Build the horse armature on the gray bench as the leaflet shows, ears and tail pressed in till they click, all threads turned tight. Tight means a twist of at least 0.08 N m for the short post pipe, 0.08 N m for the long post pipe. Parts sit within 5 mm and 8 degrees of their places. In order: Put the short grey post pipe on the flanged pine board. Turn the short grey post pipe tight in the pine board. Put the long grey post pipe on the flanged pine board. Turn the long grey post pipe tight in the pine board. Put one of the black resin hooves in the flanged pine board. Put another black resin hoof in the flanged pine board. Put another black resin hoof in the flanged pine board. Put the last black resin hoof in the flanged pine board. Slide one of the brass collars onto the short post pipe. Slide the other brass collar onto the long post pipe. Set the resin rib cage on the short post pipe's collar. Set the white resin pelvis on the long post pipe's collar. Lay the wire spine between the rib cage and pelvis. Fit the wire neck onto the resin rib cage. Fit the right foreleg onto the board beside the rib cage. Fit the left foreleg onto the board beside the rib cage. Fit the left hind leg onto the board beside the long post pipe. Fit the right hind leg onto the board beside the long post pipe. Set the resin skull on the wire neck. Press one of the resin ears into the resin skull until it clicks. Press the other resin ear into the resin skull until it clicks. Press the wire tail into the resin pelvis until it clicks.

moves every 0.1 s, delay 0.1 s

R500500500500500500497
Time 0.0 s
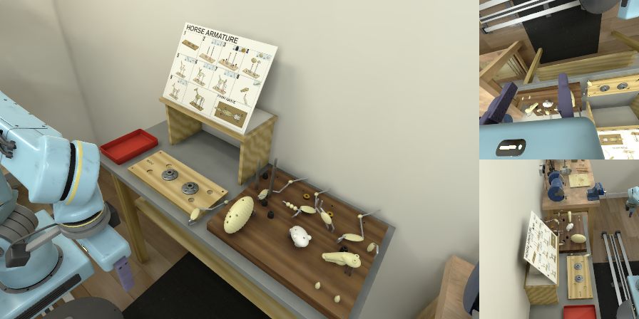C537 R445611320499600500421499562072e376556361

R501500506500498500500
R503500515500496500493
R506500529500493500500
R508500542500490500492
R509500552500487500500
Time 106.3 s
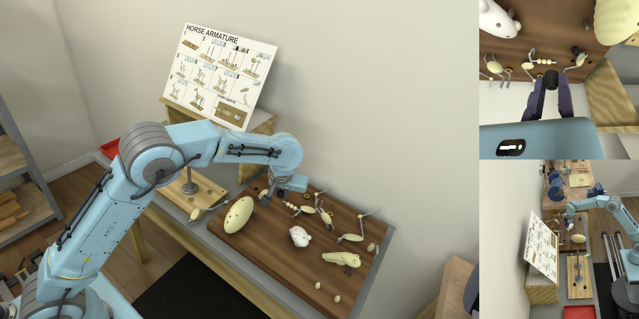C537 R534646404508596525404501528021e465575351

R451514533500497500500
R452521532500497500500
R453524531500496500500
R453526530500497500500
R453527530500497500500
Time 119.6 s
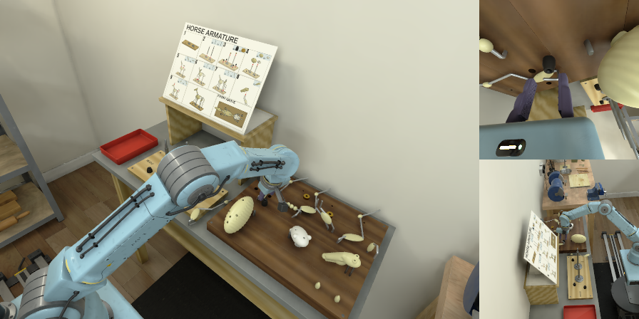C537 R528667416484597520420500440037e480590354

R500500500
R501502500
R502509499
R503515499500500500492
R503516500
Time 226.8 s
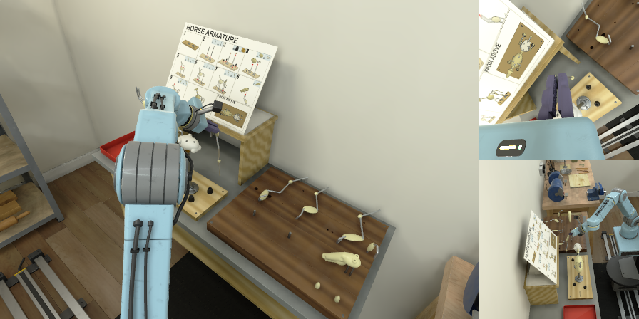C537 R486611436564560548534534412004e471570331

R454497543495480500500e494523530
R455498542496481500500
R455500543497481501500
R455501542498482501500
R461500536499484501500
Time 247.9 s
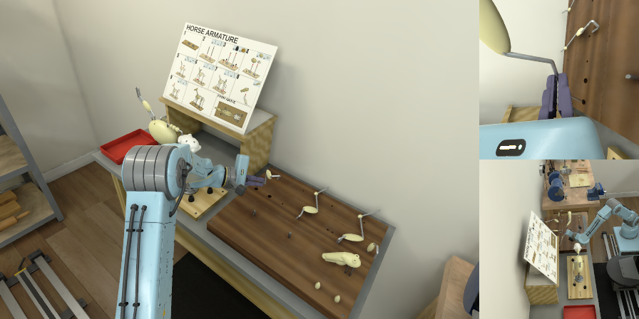C537 R526646414596524513488581442004e465582347

R467492501497493498500
R454492502496490497500
R445490502496488497500
R440489503495487496500
R441489503494488496500
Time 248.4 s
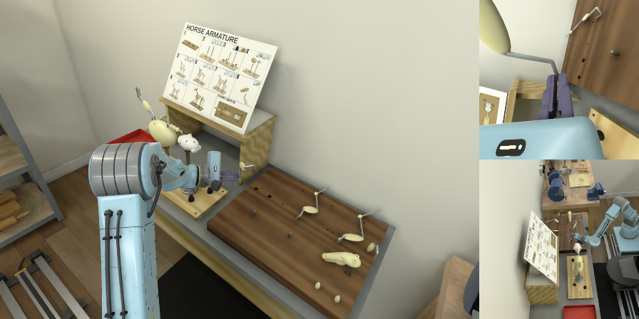C537 R503642414594520528502577437004e456578341

R440490503494488496500
R439490504495487496500
R441492508495486496500
R440493514494485496500
R442496522493485496500
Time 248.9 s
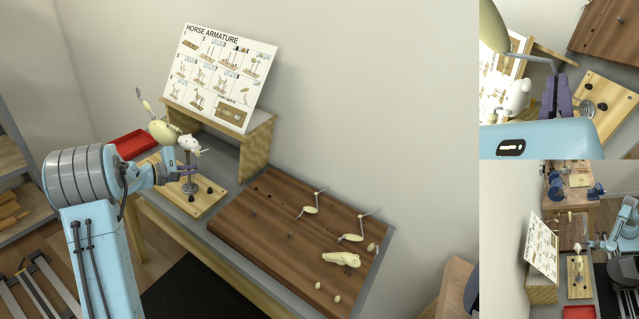C537 R471636416586517549525569432004e444574333

R446499529493484496500e486509506
R450502537493483496500e489513512
R453503542493483495500
R455506545493482495500
R457506546493482496500
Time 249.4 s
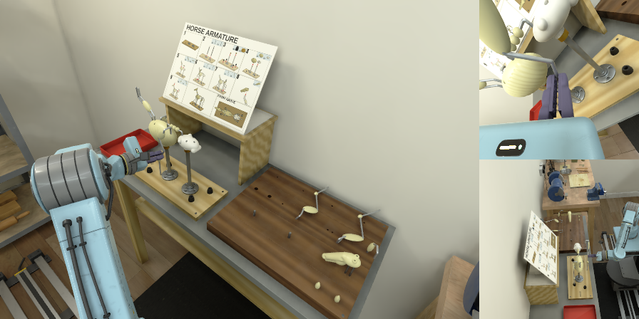C537 R441637433569518570551557435004e435580336

R463506542494484496500
R468506538495486497500
R481508531497490498500
R493510525498493499500
R502511520
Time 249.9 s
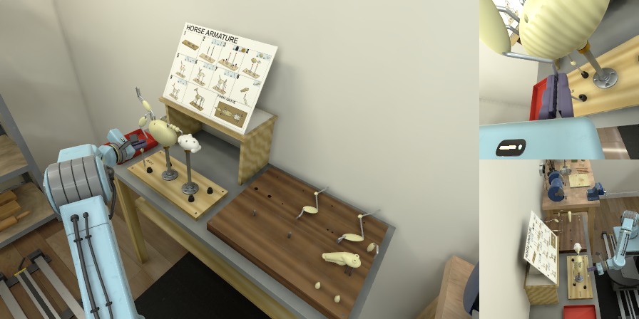C537 R424641453551521583569547445004e431593347

R507510515499499500500
R506507508
hold
R500500500
hold
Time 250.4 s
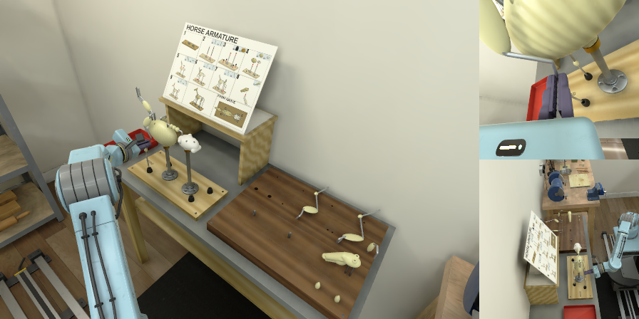C537 R425644458551522583570546446004e431596350

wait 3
R500501499500503500500
R500501499500506500500
R499501499500507499500
R500500498501508499500
R499501498501508500500
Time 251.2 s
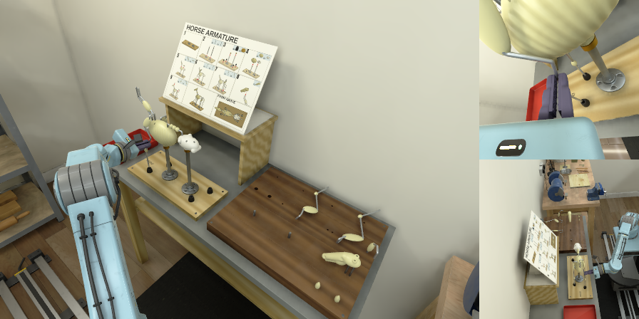C537 R425644457557521580566546441004e429599351

R499502498500508500500
R500501499500508500500
R499501498500508500500
R498502498500506500500
R499503499500504500500
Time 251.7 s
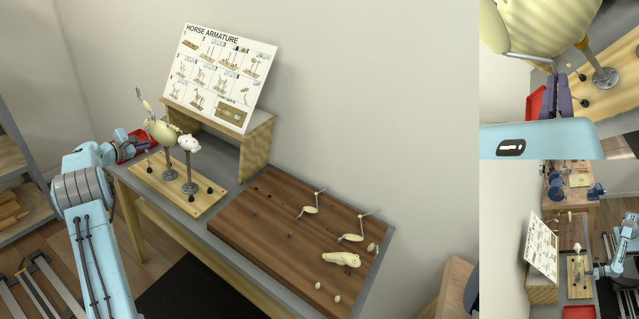C537 R425645456568521570556546432004e425605353

R501504500
R501505500
R500505500
R500505500500499500500
R500505500
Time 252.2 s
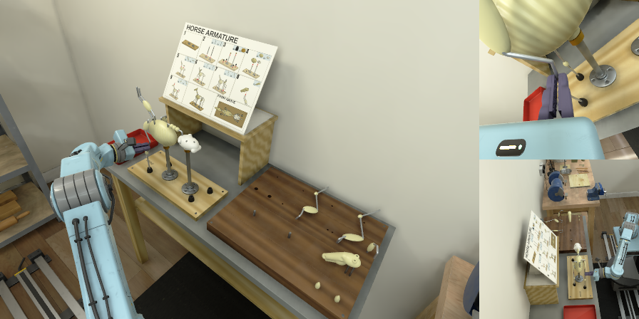C537 R425647456570521568554547430004e423607354

R501504500501498500500
R500505500501497500500
R500504499
R500504500500499500500
R500503500
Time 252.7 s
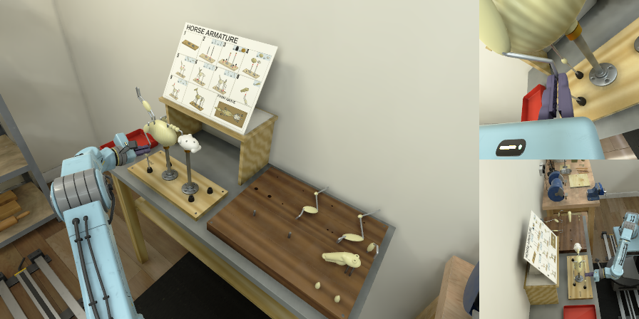C537 R425649456568520571556547432004e424607354

R501503500
R500500500
hold
hold
hold
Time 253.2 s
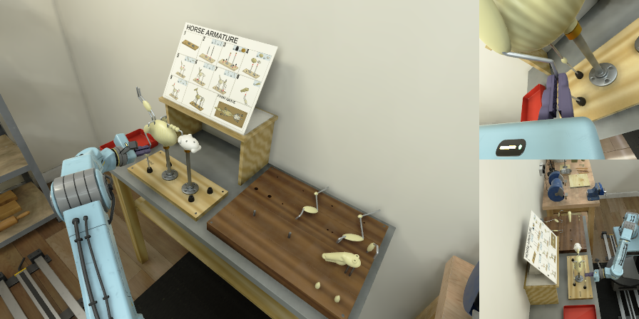C537 R425650456568520571557547432004e424607354

hold
hold
R500500500500500500510
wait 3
R500500499
R497500495
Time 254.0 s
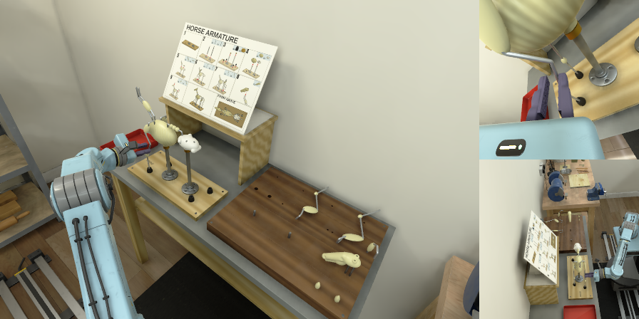C537 R425650456568520571557547432016e424607354

R493499490
R492497486500499501500
R495496485499498501500
R506497484496497501500
R520498484494495501500
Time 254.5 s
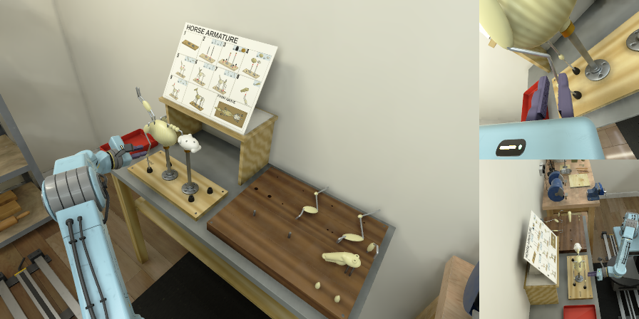C537 R423649449566522572558547433016e424599349

R536497480492491503500
R545498475489488504500
R550498471488487504500
R550498471487487504500
R551498470487487504500
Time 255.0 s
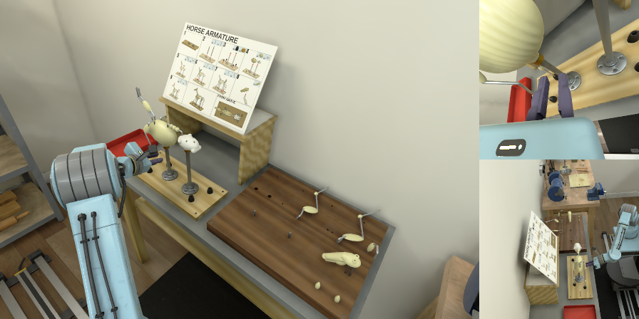C537 R442648439552536578568538437016e441581340

R552498470487487504500
R551498471487488504500
R553499471487487504500
R553501475488488504500
R555502479489489503500
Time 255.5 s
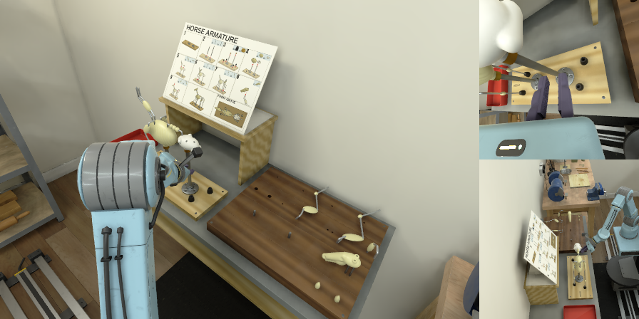C537 R474647422528559575582527449016e467564322

R557504484490489503500
R559506487490490503500
R559508493491492503500
R557510497492493502500
R561511498492493502500
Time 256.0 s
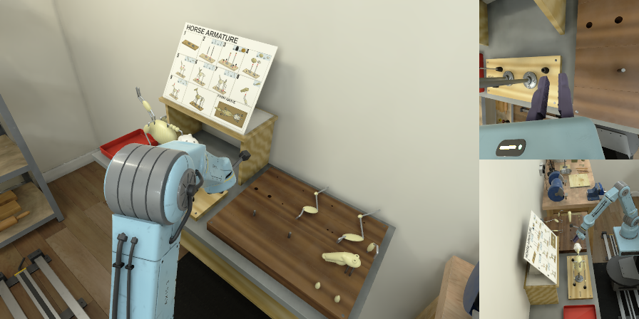C537 R506650417512574566589522459016e478565323

R559511499493493502500
R560511499493494502500
R560511499493494502503
R559510500493493502500
R560511499493493502500
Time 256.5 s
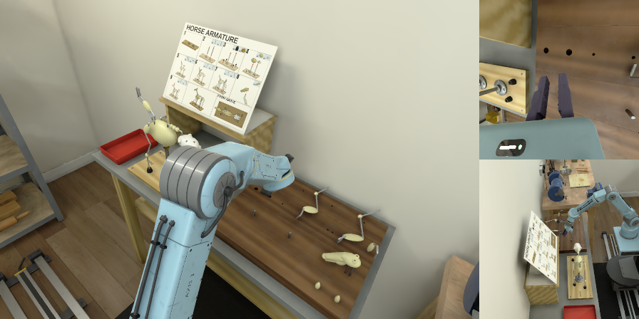C537 R538656418502583556593519468019e495577335

R559511499493494502500
R559510499493494502500
R555510499494494501500
R548509499495494501500
R538509501496495501500
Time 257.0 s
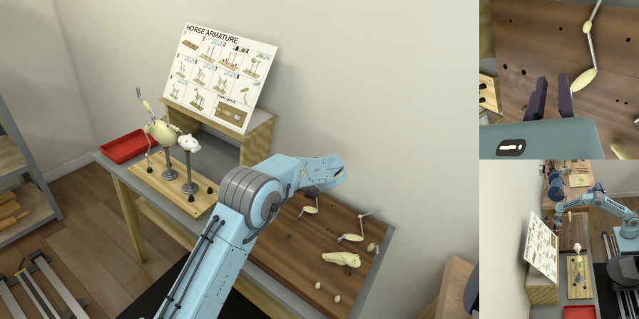C537 R570662418494589544595518476019e517597344

R527512503497497501500
R514514505498499500500
R506516507499500500500
R501511506
hold
